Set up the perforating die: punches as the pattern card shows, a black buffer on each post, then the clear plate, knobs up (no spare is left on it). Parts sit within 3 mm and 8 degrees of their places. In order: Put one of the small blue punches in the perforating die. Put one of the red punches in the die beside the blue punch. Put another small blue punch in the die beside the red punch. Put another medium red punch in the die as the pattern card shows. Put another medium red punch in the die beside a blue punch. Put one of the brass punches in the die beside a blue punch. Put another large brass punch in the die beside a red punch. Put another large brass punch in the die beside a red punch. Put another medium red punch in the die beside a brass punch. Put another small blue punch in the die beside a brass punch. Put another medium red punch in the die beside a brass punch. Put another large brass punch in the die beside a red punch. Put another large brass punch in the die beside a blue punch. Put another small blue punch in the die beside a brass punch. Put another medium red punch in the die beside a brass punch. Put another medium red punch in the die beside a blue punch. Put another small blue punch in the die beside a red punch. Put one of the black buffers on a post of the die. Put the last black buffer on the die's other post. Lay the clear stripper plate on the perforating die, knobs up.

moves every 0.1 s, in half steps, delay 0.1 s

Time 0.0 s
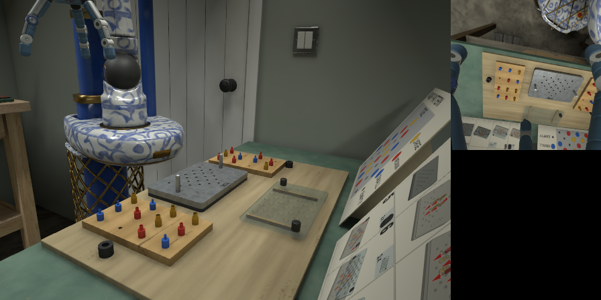C516 R426493401500600499574500567142t500418647i571541647m429541647e418421481

hold
R504502491t500506500i495497500m505497500
R507506477t500512500i490494500m510494500
R512518464t500511500i490494500m510494500
R514534456t500509499i491495499m509495499
R514556456t500506500i491495500m509495500
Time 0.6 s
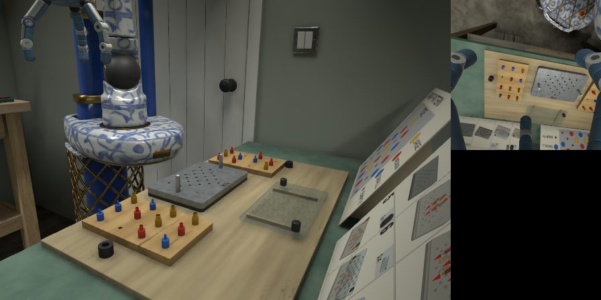C516 R428496395500600500574500567124t500430647i560535647m440535647e420422477

R514576460t500505500i490495500m510495500
R511588468t500506500i490494500m510494500
R507596477t500507500i490494500m510494500
R507598483t500508500i490494500m510494500
R505598489t500508500i490494500m510494500
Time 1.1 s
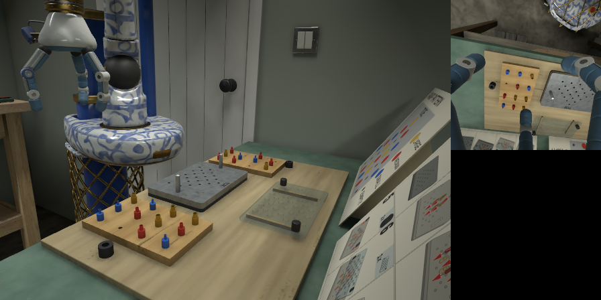C516 R431519386500600500574500567095t500440647i546527647m454527647e427425462

R503596493t500508500i490494500m510494500
R502594494t500508500i490494500m510494500
R502588496t500509500i489494500m511494500
R501578498t500510500i489494500m511494500
R499560502t500512500i489494500m511494500
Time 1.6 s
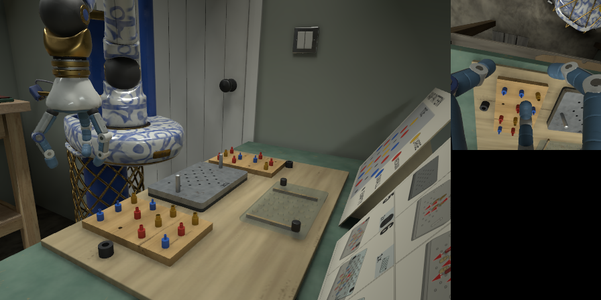C516 R432544384500600500574500567063t500453647i531518647m469518647e432431449

R500542500t500512500i489494500m511494500
R500524500500500500500t500512500i489494500m511494500
R499510502t500513500i495497500m505497500
Rt500513500i496497500m504497500
Ri498499499m502499499
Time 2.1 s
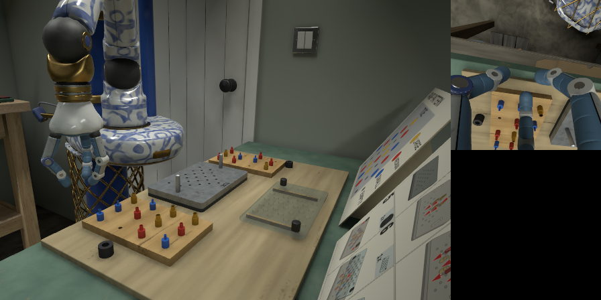C516 R432552384500600500574500567030t500472647i518511647m482511647e433435444

Rt500508497i487492494m513492494
Rt500503500i499499500m501499500
Rt500506498i494496497m506497497 B501498505
Rt500514494i487493492m513493492 B504494518
Rt500499500i502501501m498501501 B508489535
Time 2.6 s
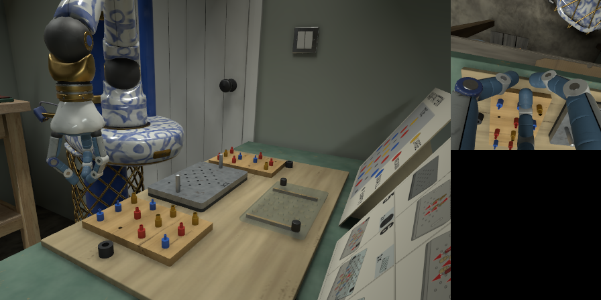C516 R433552384500600500574500568012t500483645i511506644m489506644e433434444

Rt500496503i508505504m492504504 B511484549
Rt500493504i509506505m491506505 B514480559
B515479564
B515479565
B514481558
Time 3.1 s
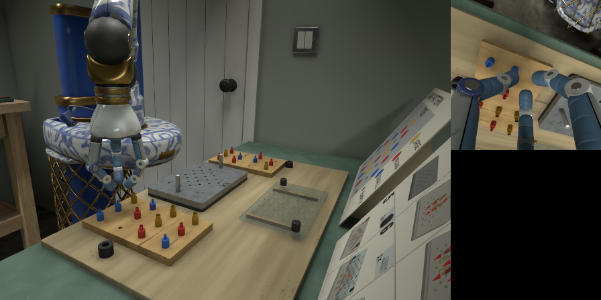C516 R454552379500600500558500581019t500482647i515509647m485509647e441434439

B511485548
B507490532
B503495516
hold
hold
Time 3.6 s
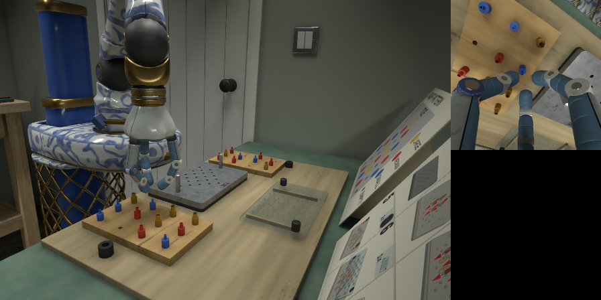C516 R467552379500600500548500588020t500482647i515509647m485509647e448434436

hold
hold
R501506498
R500512494
R501520492500502500500
R502526494
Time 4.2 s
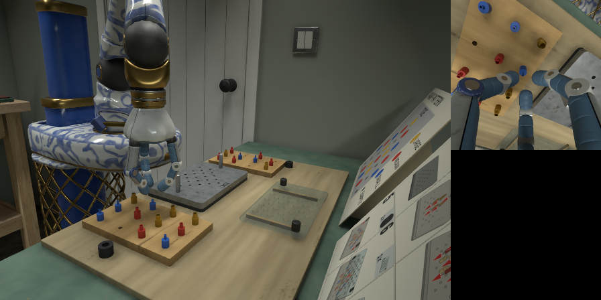C516 R467553378500600500548500588020t500482647i515509647m485509647e449435435

R501528498
R498526499500502500500t500503500i497499500m503498500
R498520499t500505500i495498500m505497500
R500514500t500505500i495497500
R500508500t500505500i495497500m505497500
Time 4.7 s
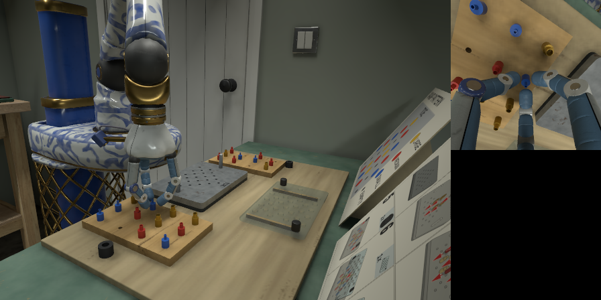C516 R467560377500600500549500587015t500484647i513508647m487508647e451438431

R500502500t500505500i495497500m505497500
Rt500501499i497498498m503498498
R500498500t500505497i492495495m508495495
R500484500t500509494i487492491m513493491
R501464503t500511494i486492491m514493491
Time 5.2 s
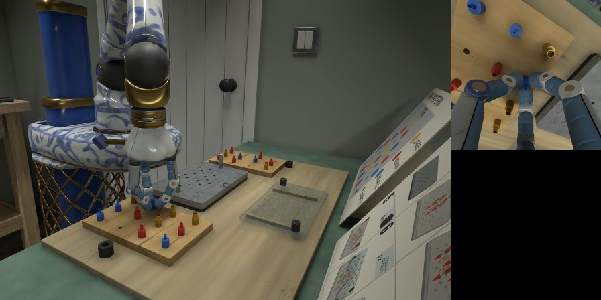C516 R467561377500600500549500587008t500487647i510506647m489506647e451439430

R506448517
R514440534i487493492
R523454559
R529478577
R533496583
